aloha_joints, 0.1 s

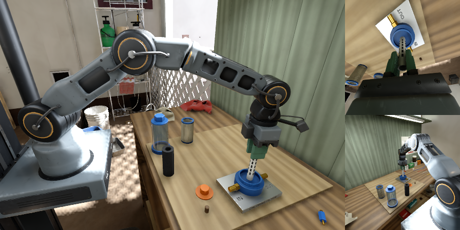R joints 16 50 63 0 67 -5, 627 -158 166, 1 1 -100, -19 -98 -1, 18. Torso joints 573. Base. Camera 293 -525 497, 20 88 -43, 97 -22 -1
[0.274, 0.875, 1.092, 0.007, 1.171, -0.088, 0.19, 0.573, 0.000, 0.000, 0.000]

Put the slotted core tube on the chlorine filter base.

[0.274, 0.879, 1.095, 0.007, 1.162, -0.088, 0.10, 0.573, 0.000, 0.000, 0.000]
